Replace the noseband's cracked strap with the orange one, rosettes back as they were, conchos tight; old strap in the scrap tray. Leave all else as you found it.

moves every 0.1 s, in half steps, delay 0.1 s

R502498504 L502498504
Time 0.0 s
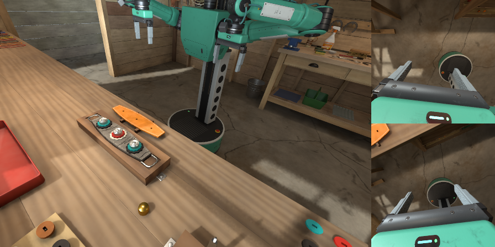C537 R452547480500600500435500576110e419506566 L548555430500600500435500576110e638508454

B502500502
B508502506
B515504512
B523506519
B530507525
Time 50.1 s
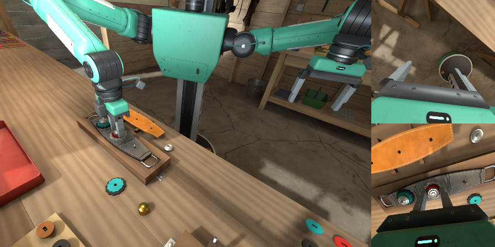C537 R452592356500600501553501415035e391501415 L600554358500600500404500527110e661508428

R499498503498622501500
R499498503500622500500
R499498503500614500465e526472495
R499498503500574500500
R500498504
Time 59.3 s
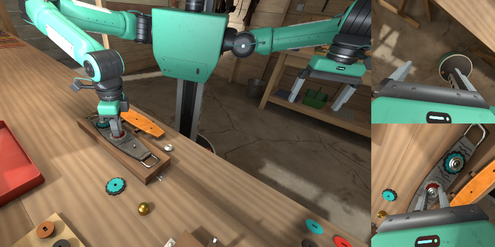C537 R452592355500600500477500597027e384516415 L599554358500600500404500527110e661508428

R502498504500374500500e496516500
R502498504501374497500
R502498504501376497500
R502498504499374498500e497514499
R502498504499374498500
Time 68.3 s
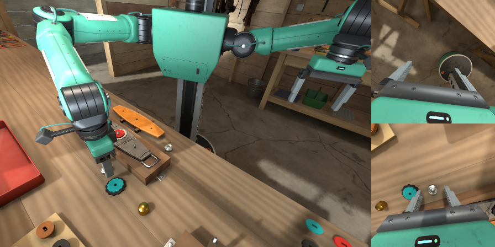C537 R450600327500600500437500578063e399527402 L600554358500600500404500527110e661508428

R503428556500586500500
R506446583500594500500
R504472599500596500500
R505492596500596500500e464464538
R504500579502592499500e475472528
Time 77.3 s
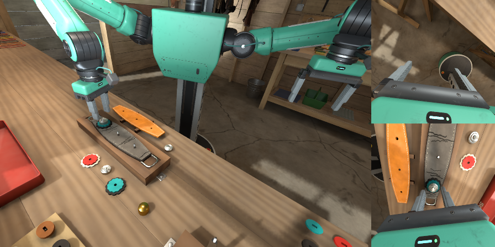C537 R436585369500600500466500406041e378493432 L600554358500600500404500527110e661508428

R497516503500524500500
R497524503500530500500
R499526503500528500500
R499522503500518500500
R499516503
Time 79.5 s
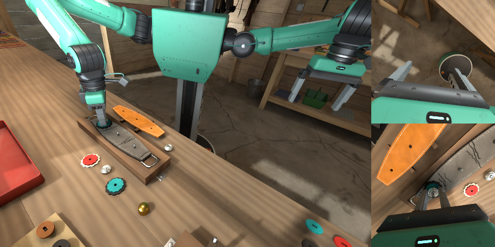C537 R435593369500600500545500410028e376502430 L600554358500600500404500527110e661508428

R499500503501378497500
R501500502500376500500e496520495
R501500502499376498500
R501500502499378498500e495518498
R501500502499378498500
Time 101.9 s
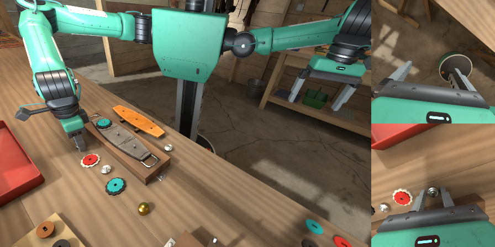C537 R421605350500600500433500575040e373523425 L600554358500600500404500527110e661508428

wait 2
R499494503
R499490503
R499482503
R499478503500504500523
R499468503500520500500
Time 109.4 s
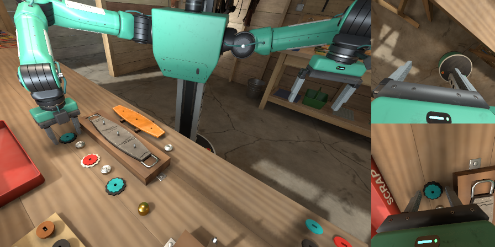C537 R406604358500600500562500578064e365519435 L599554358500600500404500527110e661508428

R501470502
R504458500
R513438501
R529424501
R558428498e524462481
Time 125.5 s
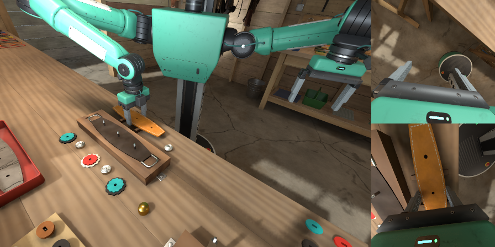C537 R459602387500600500561500580064e382510419 L600555358500600500404500527110e661508428

R497468499
R495456493
R491442469500502500500
R486438438
R479456413e513492490
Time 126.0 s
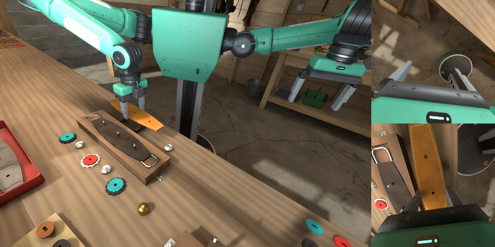C537 R458591382500600500561500579064e381505422 L600554358500600500404500527110e661508428

R475480398e521504478
R477498403498502501500e523514472
R481506421e521520473
R486512447e516520478
R491514469e511514484
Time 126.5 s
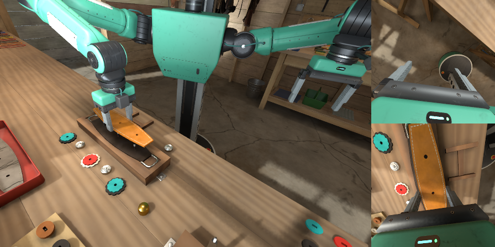C537 R453588358500600501562500578064e385507417 L600555358500600500404500527110e661508428

R495514489
R497508497
R499504503
R499502503
hold
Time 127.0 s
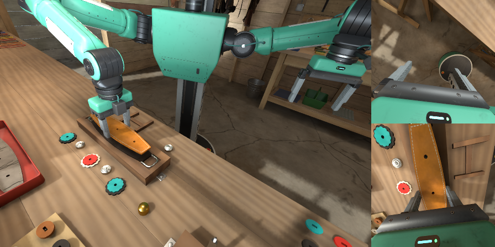C537 R452591355499600500562501579064e387509415 L600554358500600500404500527110e661508428

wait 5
R499500503
R497502503500502500500
R497504503
R499506503
R499508503
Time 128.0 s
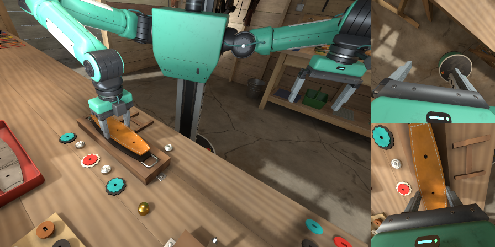C537 R452592355499600500563500578064e387509415 L600554358500600500404500527110e661508428

R499508503
R499510503499500498500
R499510503
R499510503
R499510503
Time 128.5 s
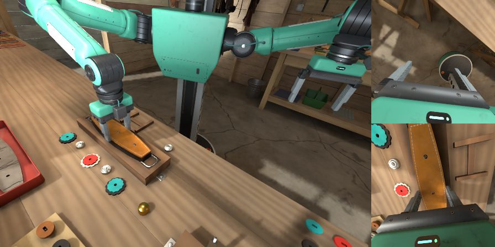C537 R452595355500600500562500578064e386511414 L600554358500600500404500527110e661508428

R499510503
R499510503
hold
hold
R498504501
R498500501
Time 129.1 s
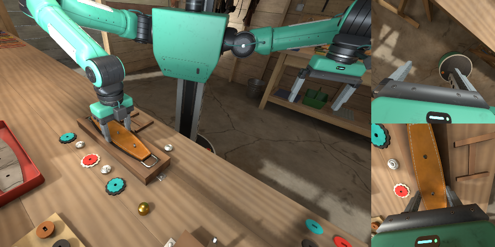C537 R452595355499600500563500578064e387511414 L600554358500600500404500527110e661508428

hold
hold
R497500503
R497502503
R499504503
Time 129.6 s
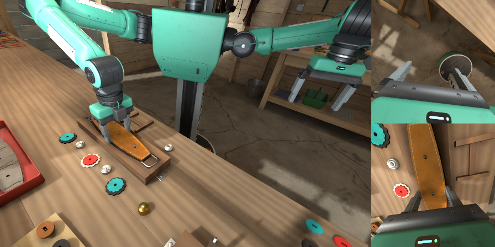C537 R452596355500600500563500578064e386512414 L600554358500600500404500527110e661508428

R499504503
hold
hold
R499500503501500502514
hold
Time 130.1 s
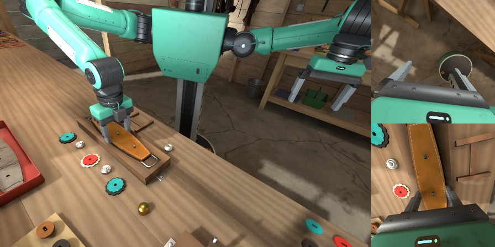C537 R452597355500600499563500578064e386512414 L600554358500600500404500527110e661508428

hold
hold
hold
hold
R499490503
R499482503
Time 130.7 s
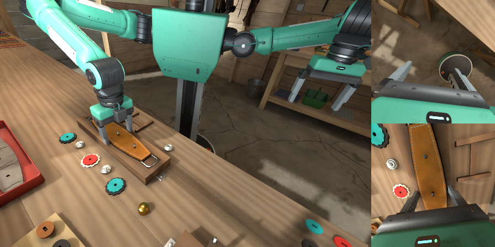C537 R452596355499600500563500578078e387512414 L600554358500600500404500527110e661508428

R499472503
R495466502500496500485
R475468502500482500500
R450476505500464500500
R421486509499442498500e455506542
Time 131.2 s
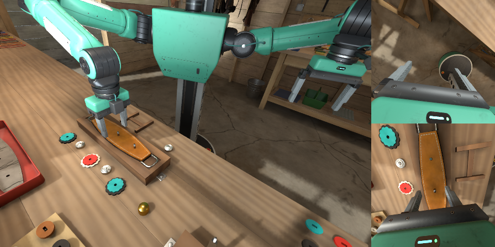C537 R449590355499600500555500583063e385510416 L600555358500600500404500527110e661508428

R399492509499424498500e445512553
R388496510500416500500e443520555
R387500510500414500500e447526554
R391508511500414500500e452526554
R399518509500414500500e461528546
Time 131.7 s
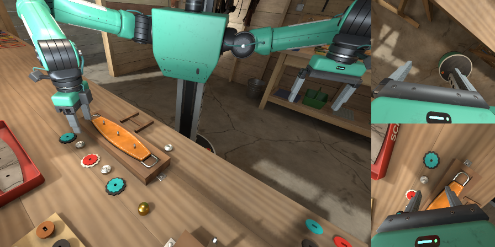C537 R422589357500600500488500599063e371513430 L600554358500600500404500527110e661508428

R422532506501414502500e473530529
R448540505501416502500e483530516
R473538503500432500500e492524506
R490526502500450500500
R499512503500474500500
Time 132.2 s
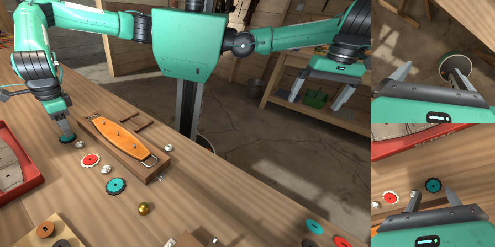C537 R406597358500600500427500568063e364520438 L599554358500600500404500527110e661508428

R499502503
R499498503498498501500
hold
R501498502500500500500
hold
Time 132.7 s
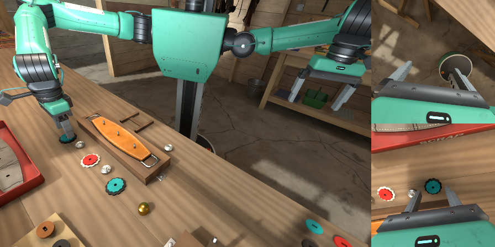C537 R406598359500600500421500562063e363521438 L599554358500600500404500527110e661508428

hold
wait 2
R499506503
R499514503
R498522501
R498524501
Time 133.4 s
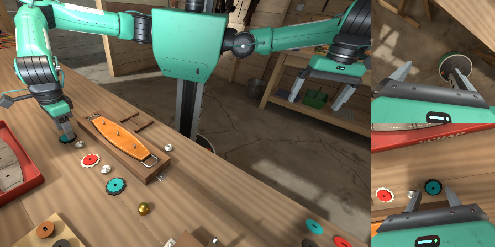C537 R406600358500600500422500562063e363522438 L599554358500600500404500527110e661508428

R499520503
R500514504
R500510504
R499506503
hold
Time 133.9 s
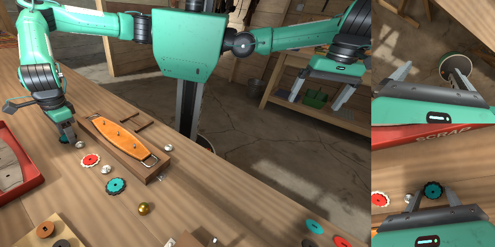C537 R406605359500600500422500562063e363524437 L599554358500600500404500527110e661508428

hold
R501500502500500500495
hold
R499498503500500500495
hold
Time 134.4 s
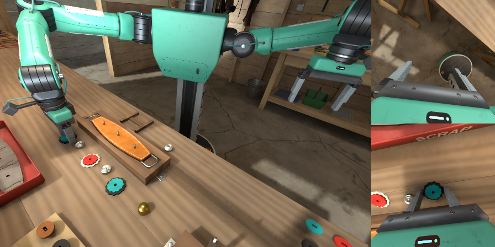C537 R406606358500600500422500562053e364525437 L599554358500600500404500527110e661508428

R499498503500500500495
hold
R501500502500500500495
hold
R499500503500500500495
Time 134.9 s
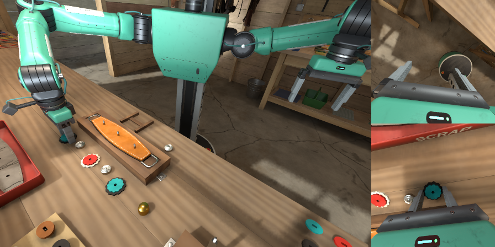C537 R406605359500600500422500562049e364525437 L600554358500600500404500527110e661508428

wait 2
R499492503500500500505
R499482503
R500468500
R503456501
R515432504e503468503
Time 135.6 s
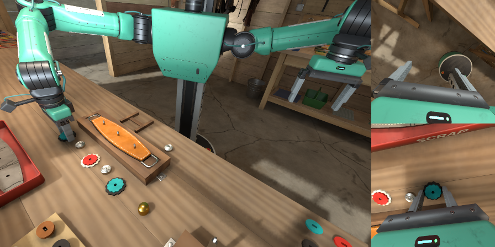C537 R406602359500600500422500562049e363523437 L599554358500600500404500527110e661508428

R532416508e507458501
R561426515e515462489
R588452521e521472478
R589478520e524482470
R575496517e524488470
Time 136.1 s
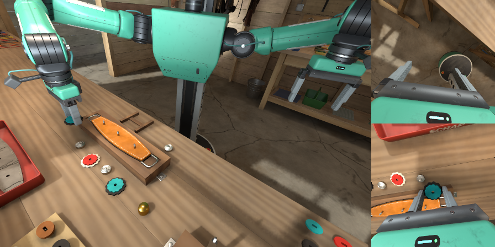C537 R421585362500600500422500562049e368514434 L600554358500600500404500527110e661508428

R552504514e519498474
R533506510
R513504505
hold
hold
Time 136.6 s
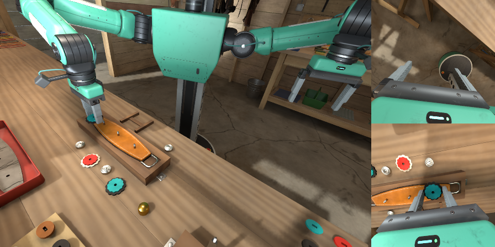C537 R431586364500600500422500562049e370513431 L600554358500600500404500527110e661508428

R499498503
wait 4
R506504513
R514508522
R516510526
R514510522
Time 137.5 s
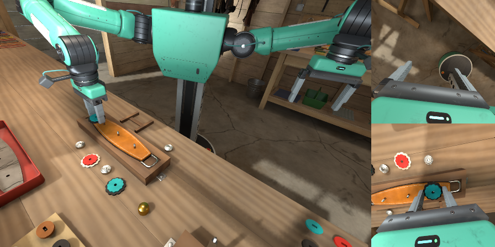C537 R434587366500600500422500562049e370514431 L600554358500600500404500527110e661508428

R509510516
R504510509
R502508504
R499508503
R499510503
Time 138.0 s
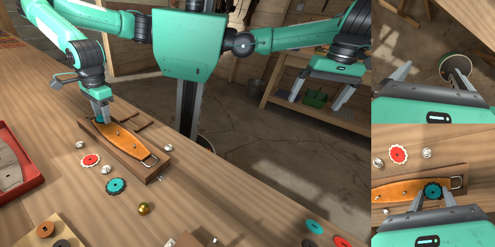C537 R435590369500600500422500562049e370515431 L600554358500600500404500527110e661508428

R499512503
R499510503
R499510503
R499510503
R499510503
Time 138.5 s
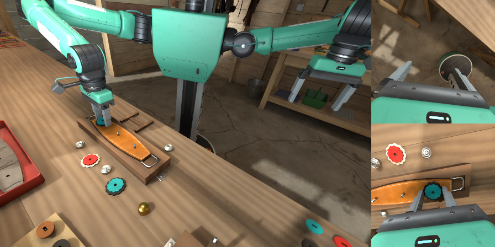C537 R435593369500600500422500562049e370516430 L600554358500600500404500527110e661508428

R499508503
R499506503
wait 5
R497500503
hold
hold
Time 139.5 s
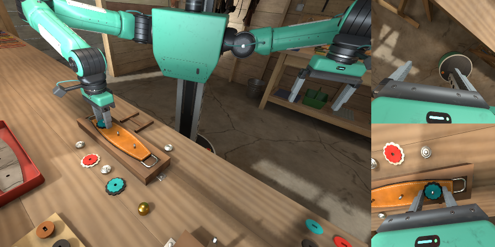C537 R435595369500600500422500562049e370517430 L600554358500600500404500527110e661508428

hold
R498500501500500500515
hold
hold
R499500503
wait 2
R499492503
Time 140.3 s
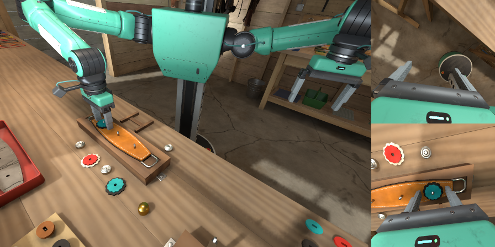C537 R435595369500600500422500562064e370518430 L600554358500600500404500527110e661508428

R499484503
R499474503e500484504
R497468499498498501477e502482504
R484468483498490501500e503488501
R468476462500478500500e503498497
